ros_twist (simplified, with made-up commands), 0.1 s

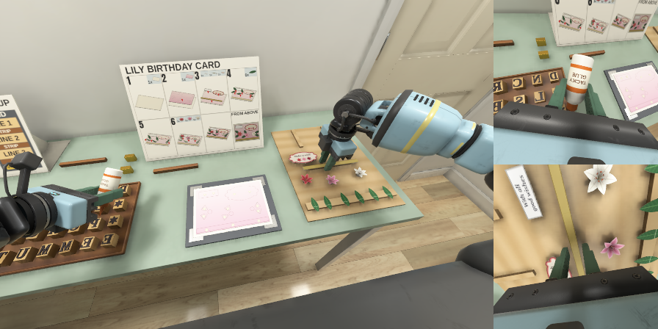R 548 -342 20, 0 0 -100, -100 -1 0, 25. L 488 260 110, 67 -32 -66, -43 -90 0, 33. Base. Head -10 49. Camera 199 -14 478, 64 -12 -76, -18 -98 0

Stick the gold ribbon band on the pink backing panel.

right_twist: {linear: {x: 0.000, y: 0.000, z: 0.000}, angular: {x: 0.00, y: 0.00, z: 0.00}}
right_gripper: {position: 0.022}
left_twist: {linear: {x: 0.000, y: 0.000, z: 0.000}, angular: {x: 0.00, y: 0.00, z: 0.00}}
left_gripper: {position: 0.023}
cmd_vel: {linear: {x: 0.000, y: 0.000}, angular: {z: 0.00}}
head: {pan: 0.00, tilt: 0.00}
